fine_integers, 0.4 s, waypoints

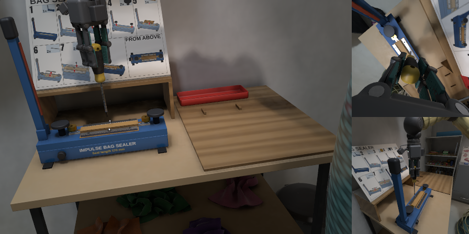R 824 -33 253, 0 0 -100, 6 -100 0, 31. Base. Camera 80 422 435, 66 -64 -40, -72 -69 -7
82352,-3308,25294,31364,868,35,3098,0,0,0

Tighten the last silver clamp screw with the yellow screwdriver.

82134,-3168,25277,27847,14501,-116,0,1,5,1
